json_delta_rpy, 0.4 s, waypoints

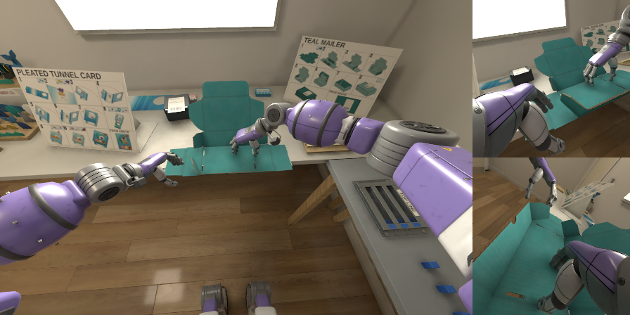R 547 -69 819, 0 -5 -100, 28 96 -5, 66, tips 15 6 124, 21 87 125, 4 87 125, -12 87 122. L 450 185 850, 7 -42 -90, -99 10 -12, 65, tips 15 -7 124, 21 -87 125, 4 -87 125, -12 -88 122. Base. Camera 149 -4 1328, 59 -4 -80, -7 -100 0

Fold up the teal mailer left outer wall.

{"right": {"position": {"x": -2.2, "y": -6.4, "z": -12.3}, "rotation": {"roll": -2.1, "pitch": 1.0, "yaw": -0.2}, "grip": 0.66, "thumb": {"thumb_x": 0.1, "thumb_y": 0.0, "thumb_z": 0.0}, "index": {"index_x": -1.0, "index_y": -4.0, "index_z": 0.0}, "middle": {"middle_x": -0.2, "middle_y": -1.3, "middle_z": 1.4}, "ring": {"ring_x": 0.1, "ring_y": -0.4, "ring_z": -0.1}}, "left": {"position": {"x": -18.0, "y": 5.5, "z": -23.5}, "rotation": {"roll": 6.7, "pitch": -12.2, "yaw": 8.2}, "thumb": {"thumb_x": 0.0, "thumb_y": 0.2, "thumb_z": 0.0}, "index": {"index_x": -0.4, "index_y": -0.2, "index_z": 0.0}, "middle": {"middle_x": 0.0, "middle_y": 0.8, "middle_z": -0.1}, "ring": {"ring_x": 0.0, "ring_y": 0.1, "ring_z": 0.0}}, "base": {"forward": 0.1, "left": 0.0, "turn_left": 0.0}}
